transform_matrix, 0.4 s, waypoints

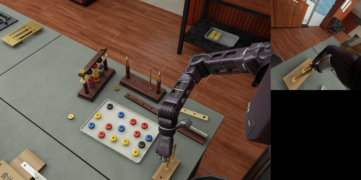R 338 52 128, -12 0 -99, 3 100 0, 0, tips 13 31 105, 14 46 106, 6 37 59, -8 34 52, -18 33 47. Base. Camera 335 526 1061, 18 -64 -75, -96 -26 -1
matrix: -0.992 0.027 -0.120 0.338 0.027 1.000 0.004 0.052 0.120 0.000 -0.993 0.128; gripper: 0.000; thumb: 0.013 0.031 0.105; index: 0.014 0.046 0.106; middle: 0.006 0.037 0.059; ring: -0.008 0.034 0.052; little: -0.018 0.033 0.047
base: 0.000 0.000 0.000

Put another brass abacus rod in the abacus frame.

matrix: -0.992 0.032 -0.123 0.340 0.032 0.999 0.004 0.048 0.123 0.000 -0.992 0.165; thumb: 0.013 0.035 0.103; index: 0.015 0.041 0.104; little: -0.018 0.034 0.046
